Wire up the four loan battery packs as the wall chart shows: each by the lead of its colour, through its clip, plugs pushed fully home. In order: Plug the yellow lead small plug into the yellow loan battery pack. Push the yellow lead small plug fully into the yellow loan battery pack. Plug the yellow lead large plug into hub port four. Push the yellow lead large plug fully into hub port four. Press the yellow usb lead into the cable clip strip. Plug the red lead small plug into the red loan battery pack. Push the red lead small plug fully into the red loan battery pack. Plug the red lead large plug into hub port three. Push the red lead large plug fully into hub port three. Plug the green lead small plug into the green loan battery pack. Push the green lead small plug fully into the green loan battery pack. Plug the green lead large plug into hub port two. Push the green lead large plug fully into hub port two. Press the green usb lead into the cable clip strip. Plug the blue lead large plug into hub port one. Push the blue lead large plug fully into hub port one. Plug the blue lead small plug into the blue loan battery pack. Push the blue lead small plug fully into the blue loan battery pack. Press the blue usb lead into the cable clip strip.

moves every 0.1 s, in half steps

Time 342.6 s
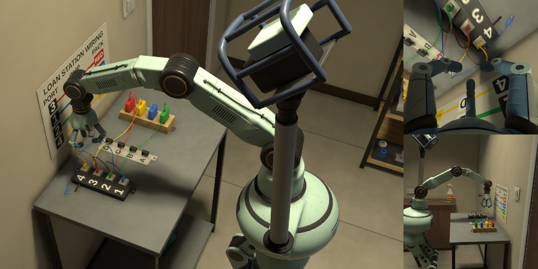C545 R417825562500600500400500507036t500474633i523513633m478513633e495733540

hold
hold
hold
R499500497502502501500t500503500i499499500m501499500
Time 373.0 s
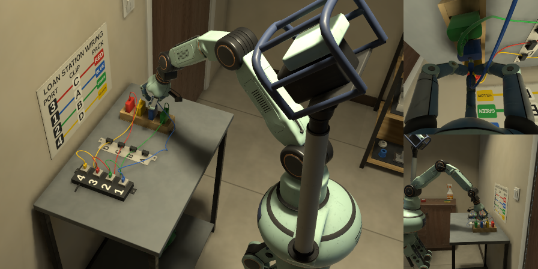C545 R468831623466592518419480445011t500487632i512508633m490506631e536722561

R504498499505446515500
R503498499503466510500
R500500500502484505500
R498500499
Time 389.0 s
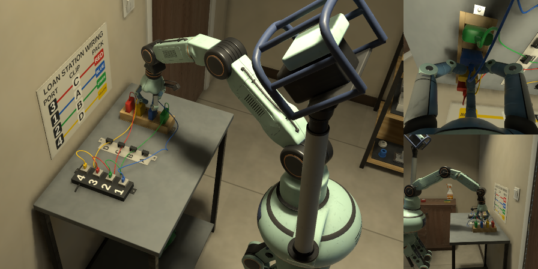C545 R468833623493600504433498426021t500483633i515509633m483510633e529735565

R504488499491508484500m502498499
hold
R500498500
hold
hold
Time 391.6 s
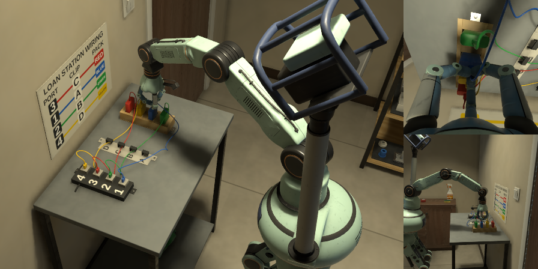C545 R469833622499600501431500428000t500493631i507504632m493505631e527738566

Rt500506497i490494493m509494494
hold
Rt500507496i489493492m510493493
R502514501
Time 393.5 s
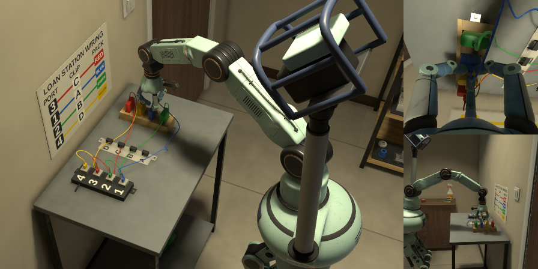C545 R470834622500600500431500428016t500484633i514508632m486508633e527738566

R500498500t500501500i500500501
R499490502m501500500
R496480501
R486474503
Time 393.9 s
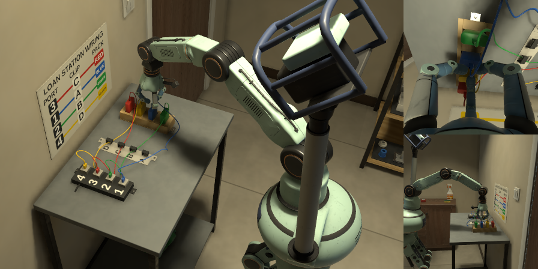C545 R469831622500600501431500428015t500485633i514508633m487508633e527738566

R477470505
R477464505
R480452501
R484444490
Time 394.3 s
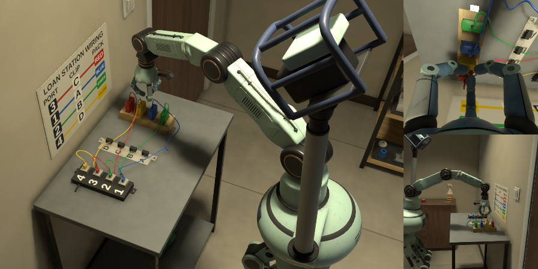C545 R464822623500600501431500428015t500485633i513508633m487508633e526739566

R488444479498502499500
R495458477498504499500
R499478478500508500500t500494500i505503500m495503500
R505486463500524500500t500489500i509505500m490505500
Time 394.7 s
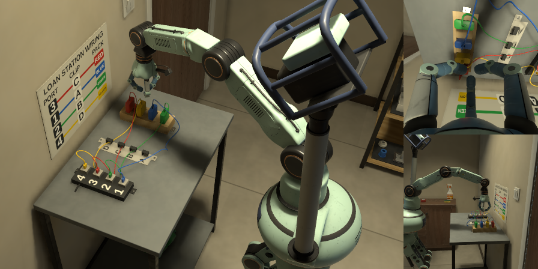C545 R463814618500600500428500430016t500484633i514508633m487508633e527734562

R511488445500544500500
R514494437500556500500m494503500
R514504437499560497500
R515510440499562497500
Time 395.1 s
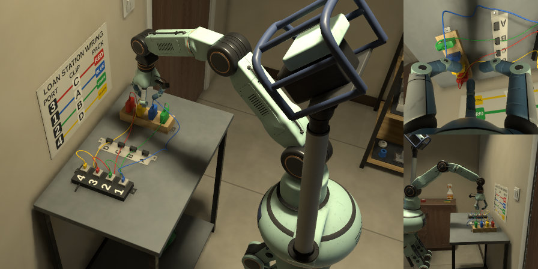C545 R466813605500600500407500463035t500474633i522513633m478513633e530723555

R515512441500562500500
R515512440500564500500
R517514436498562499500
R523524430498560499500
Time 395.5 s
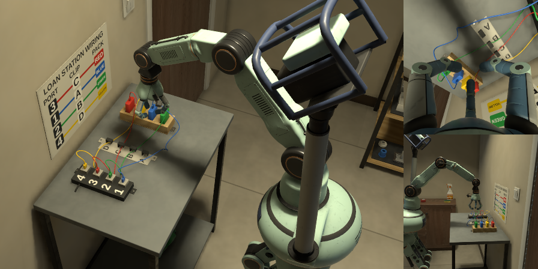C545 R469816592500600500400500509036t500474633i522513633m478513633e533715548

R529538423500556500500
R540556425501536498500
R544570431498516499500
R534568453498506499500
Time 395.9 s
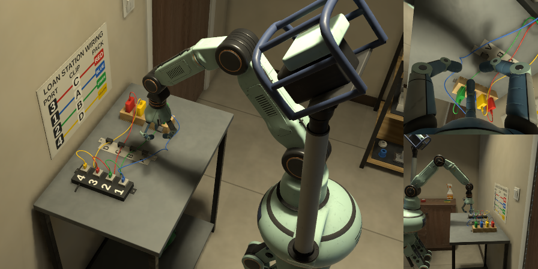C545 R477828576500600500407500537036t500474633i522513633m478513633e534711541

R521556471
R509542486
R504532495
R500526500
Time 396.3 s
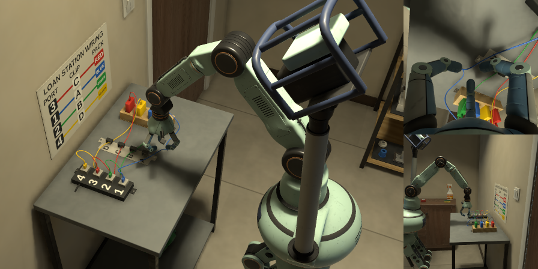C545 R480839572500600500407500538036t500474633i522513633m478513633e532713542

R500524500
R500518500
R500510500
hold
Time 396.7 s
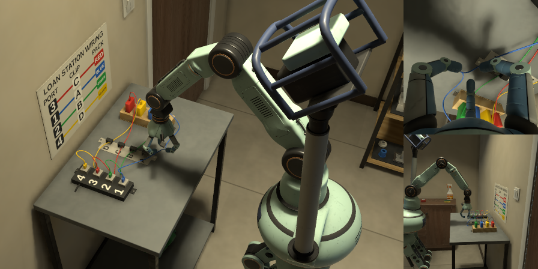C545 R480842572500600500407500538036t500474633i522513633m478513633e530716543

hold
hold
R496506499500520500500
R492512497500538500500
R491518495500544500500
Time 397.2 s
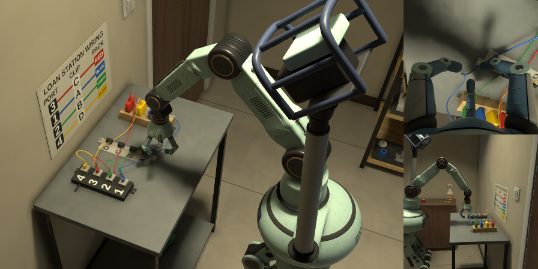C545 R479843572500600500414500550036t500474633i522513633m478513633e529716543

R493522495500544500500
R496522499502532501500
R497522501502520501500
R499522502500508500500
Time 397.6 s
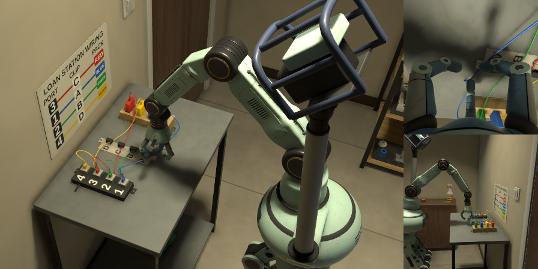C545 R478848571500600500429500570036t500474633i522513633m478513633e527719544

R497520503500496500500
R494520506500486500500
R489520507500480500500
R486518510500476500500
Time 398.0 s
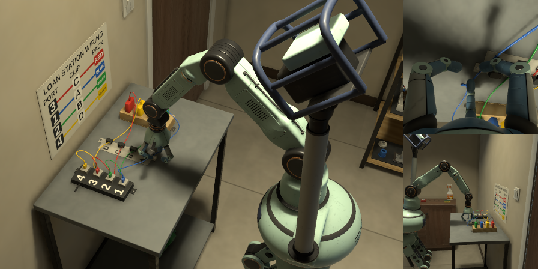C545 R477852572500600500423500564036t500474633i522513633m478513633e524723545

R485518512500474500500
R488512509500478500500
R494508504500484500500
hold
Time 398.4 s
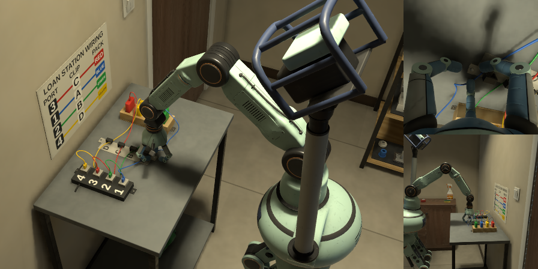C545 R474855574501600500414500551036t500474633i522513633m478513633e522727547

hold
hold
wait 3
R500502500
hold
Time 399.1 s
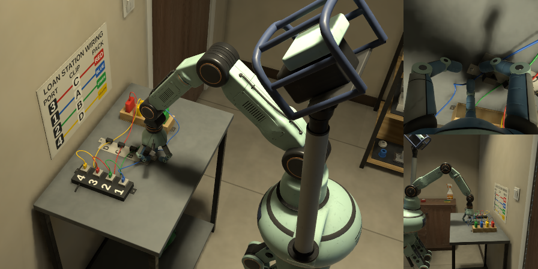C545 R474855574500600500414500550036t500474633i522513633m478513633e522727547

R499504502
hold
R500502500
R501502498
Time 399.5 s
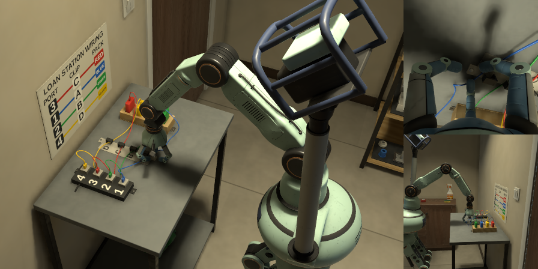C545 R474856574500600500414500550036t500474633i522513633m478513633e522727547

hold
R500502500
R500504500
hold
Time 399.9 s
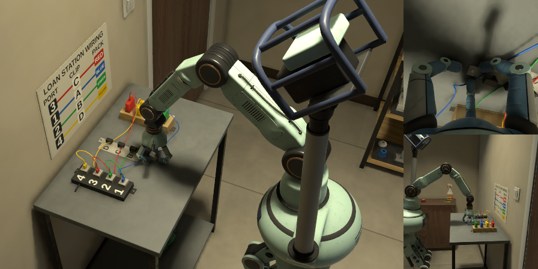C545 R474857574500600500414500550036t500474633i522513633m478513633e522727547

R500502500
R500502500
hold
R500502500
R500504500
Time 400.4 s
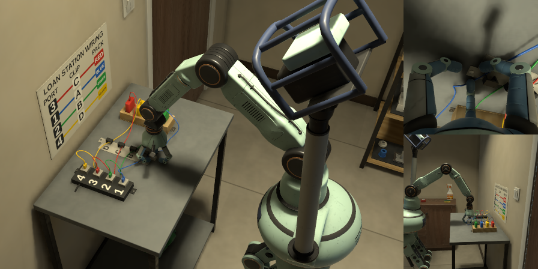C545 R474857574500600500414500550036t500474633i522513633m478513633e521728547

R497502501500498500500
R500500500500500500500
hold
hold
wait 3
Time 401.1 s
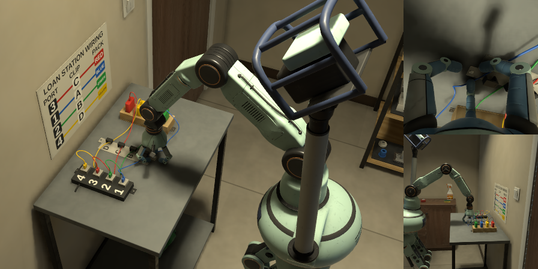C545 R474857574500600500414500550036t500474633i522513633m478513633e521728547

R495502502500496500500
R488502504500494500500
R485502507500494500500
R483502507500494500500i501501500
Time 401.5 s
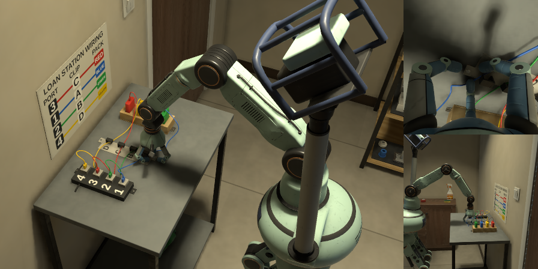C545 R472857575500600500412500547035t500474633i522512632m478512632e521729547

R485502505
R490500505500496500500
R495500502
hold
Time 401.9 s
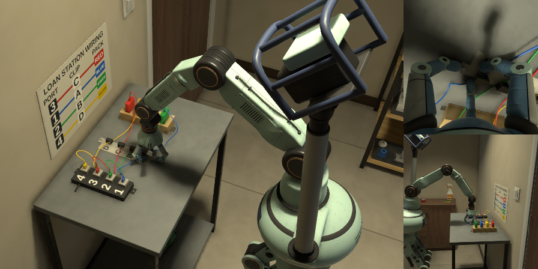C545 R470857576500600500411500545037t500472633i523513632m478513632e520730548

R497502501
Rt500503498
hold
Rt500504498
hold
R495500502499492502500t500505498
R492500504499484502500i500500501
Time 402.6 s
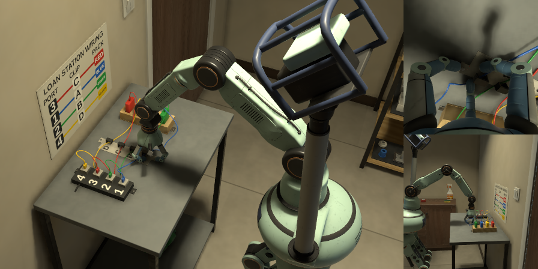C545 R470857576500600500409500541038t500471634i523513632m478512632e520730548

R490500505500480500500t500506498m500501501
R489500507500482500500t500507497
R491500507499488502500
Rt500509496m500501500
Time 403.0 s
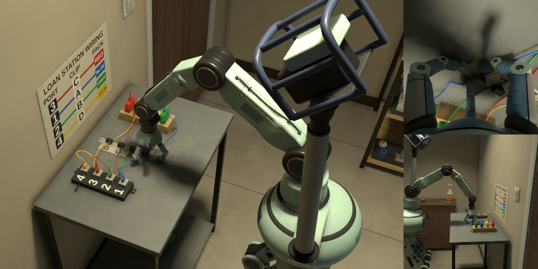C545 R469857576500600499405500531039t500470634i523513633m477513633e520731548

Rt500510496
Rt500511495
Rt500512495
Rt500512494
Rt500513494
Rt500513493i500500499
Rt500514493
R492500504t500514492
R494498504t500515492
R495494502t500515492
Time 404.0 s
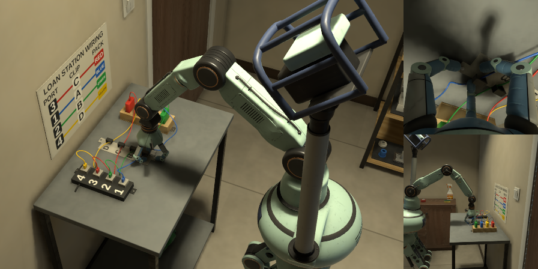C545 R470857576500600499405500531038t500472634i523513632m477514633e520731548

R495492502m500499500
R494490504t500514491
R492486504
R497488501t500501499
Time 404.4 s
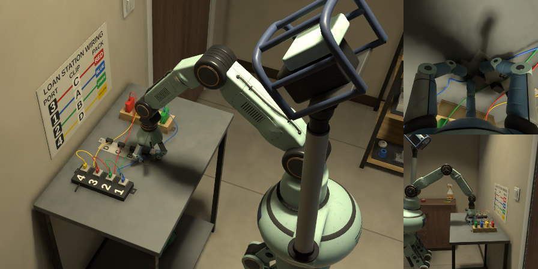C545 R469855576499600500405499531029t500485626i523513632m477513633e520729547

R502488501t500491505
R503486499t500489506
R503482499
R501478498
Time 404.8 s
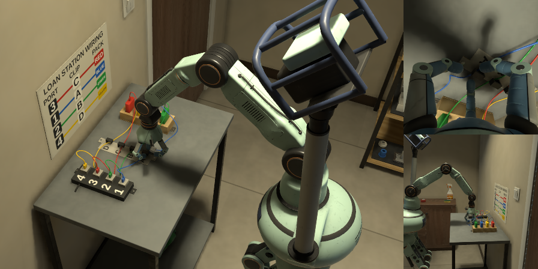C545 R470852576499600500405499531036t500475632i523513632m477513633e522727547

R500474500t500499501
R502470501
R504468499
R505472498
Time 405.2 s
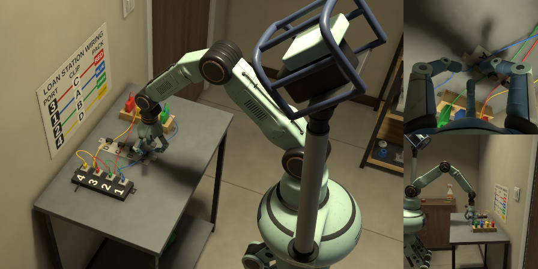C545 R470846576499600500405499531036t500474633i523513632m477513633e524723546

R505478498
R503488499
R500494500
R500498500
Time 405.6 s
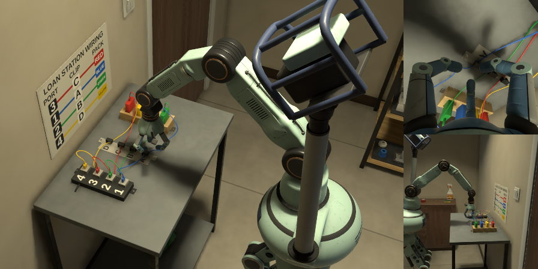C545 R471843575499600500405500531036t500474633i523513632m477513633e526721545

hold
hold
R508478496
R517452493
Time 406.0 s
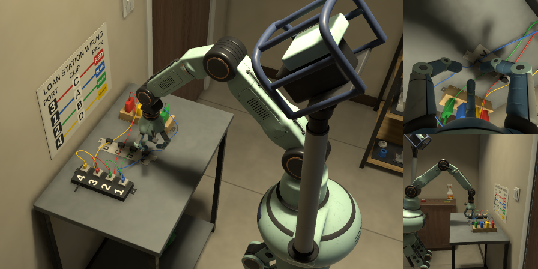C545 R472840575499600500405500531036t500474633i523513632m477513633e527720544

R529428489
R544418484t500494500i505503501m495503500
R559420478t500491506i515509514m485509514
R571430472t500476513i521512513m479512512
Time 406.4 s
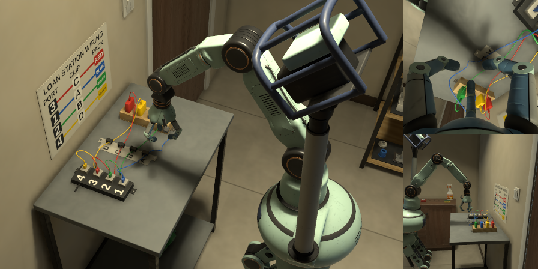C545 R483823571499600500405499531055t500467636i532518640m468519640e538707538

R578440471t500469513i529517511m471517511
R583446470t500464507i533519503m467519503
R584448468t500467502i528516501m472516501
R586446467t500478499
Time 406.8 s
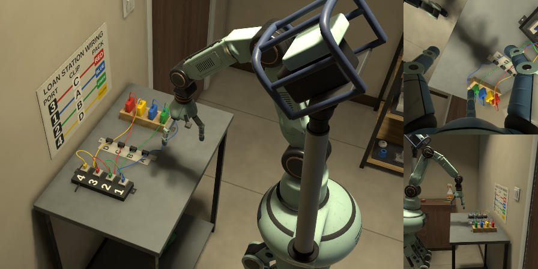C545 R499812565499600500405499531131t500429648i565537647m435538647e556694530

R586448467t500490499
R584450468t500497500
R566458475
R549468481t500499500
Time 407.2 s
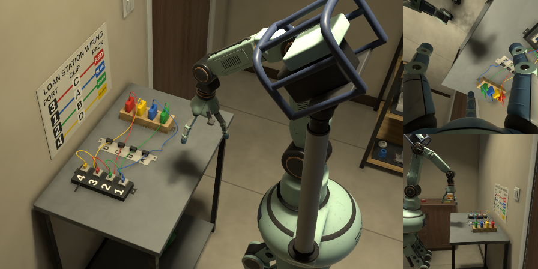C545 R517801557499600500405499531142t500418647i571541647m429541647e573687519

R527484490
R510496497
hold
hold
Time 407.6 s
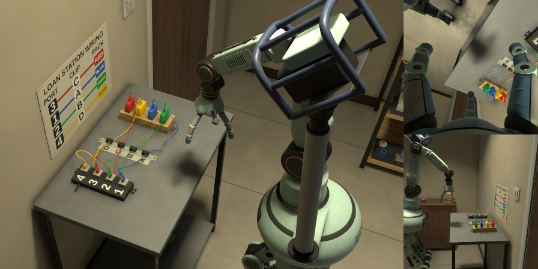C545 R519800557499600500405499531142t500418647i571541647m429541647e577687517

hold
hold
hold
hold
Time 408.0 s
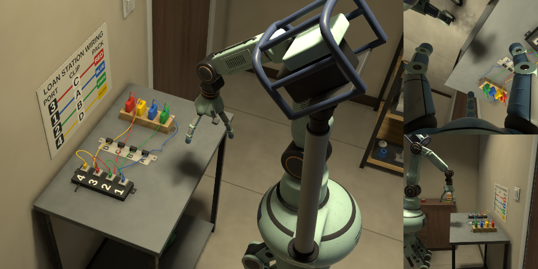C545 R519800557500600500405500531142t500418647i571541647m429541647e577687517

hold
hold
hold
hold
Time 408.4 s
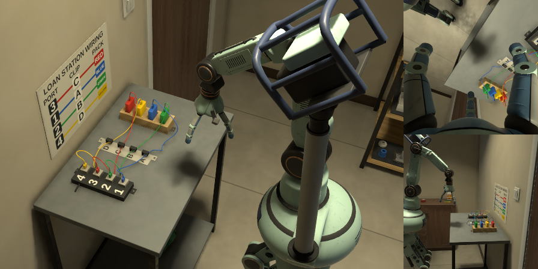C545 R519800557500600500405500531142t500418647i571541647m429541647e577687517

done
